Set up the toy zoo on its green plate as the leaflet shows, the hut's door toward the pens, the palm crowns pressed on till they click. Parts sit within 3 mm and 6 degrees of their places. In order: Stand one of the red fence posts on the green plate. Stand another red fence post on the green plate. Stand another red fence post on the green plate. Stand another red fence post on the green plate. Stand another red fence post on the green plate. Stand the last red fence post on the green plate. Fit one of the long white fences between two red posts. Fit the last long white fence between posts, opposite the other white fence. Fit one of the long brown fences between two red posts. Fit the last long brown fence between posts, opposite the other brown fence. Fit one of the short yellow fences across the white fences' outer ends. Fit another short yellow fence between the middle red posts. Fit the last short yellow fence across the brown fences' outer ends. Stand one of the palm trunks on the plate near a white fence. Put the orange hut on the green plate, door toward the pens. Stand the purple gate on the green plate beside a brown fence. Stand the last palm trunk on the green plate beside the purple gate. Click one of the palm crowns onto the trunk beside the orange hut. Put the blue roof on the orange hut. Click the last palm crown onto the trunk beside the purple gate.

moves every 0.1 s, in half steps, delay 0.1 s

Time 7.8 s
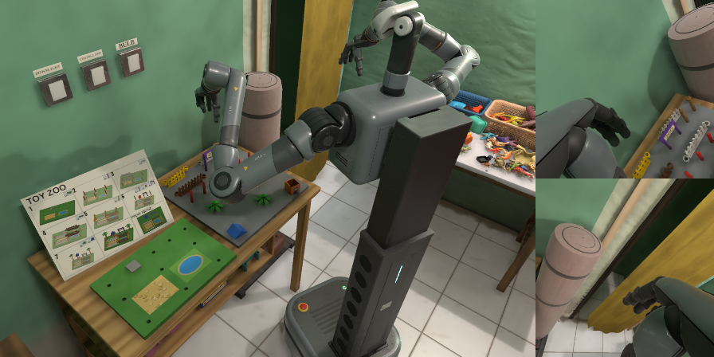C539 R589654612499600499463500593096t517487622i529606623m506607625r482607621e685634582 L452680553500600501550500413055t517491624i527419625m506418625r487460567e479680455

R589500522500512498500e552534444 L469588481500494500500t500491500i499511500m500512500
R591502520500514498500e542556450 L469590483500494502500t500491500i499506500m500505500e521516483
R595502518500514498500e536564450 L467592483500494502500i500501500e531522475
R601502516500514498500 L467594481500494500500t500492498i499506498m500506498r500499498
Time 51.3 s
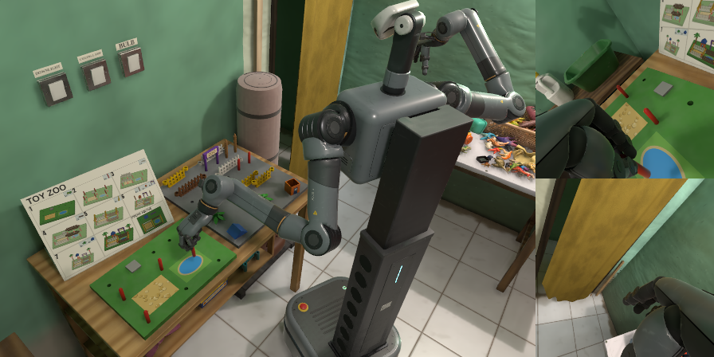C539 R653654619500600500492500600096t517487622i529606623m506607625r482607621e705657543 L443741457499600499577501564001t517462624i524447624m506442625r486457556e542696428

L486512409500500500500t500490497m500509496
L489524427t500489497
L494530458t500488496i500503499m500510495
L499528486t500487495
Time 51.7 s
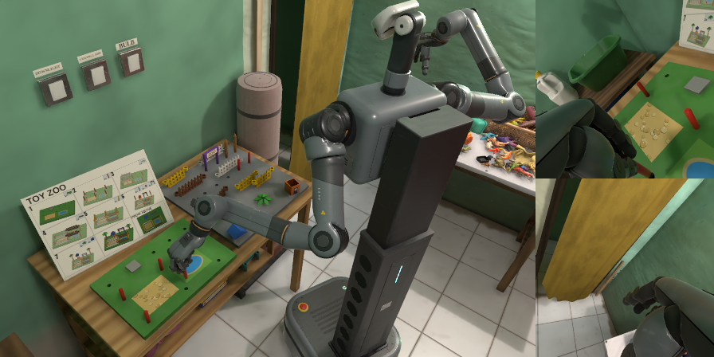C539 R653654618500600500492500600096t517487622i529606623m506607625r482607621e705657543 L440745439499600499577501564001t517462624i524446624m506442625r486457556e544692425

L500516498t500489496
Lt500491497i500501500m500509496
hold
hold
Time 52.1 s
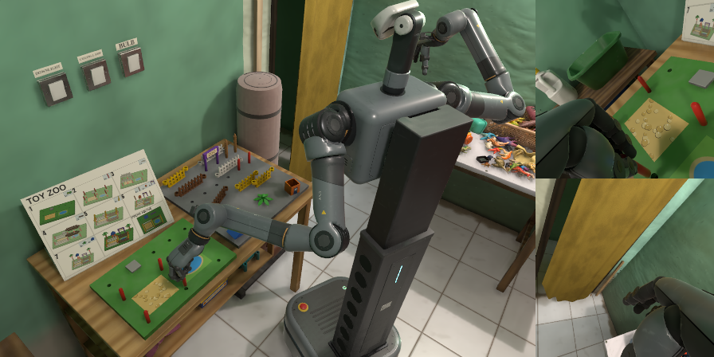C539 R653654619500600500492500600096t517487622i529606623m506607625r482607621e705657543 L440748438499600499577501564001t517462624i524446624m506442625r486457556e545693425

hold
L502510504498502502500
L502518504496502504500
L502522504
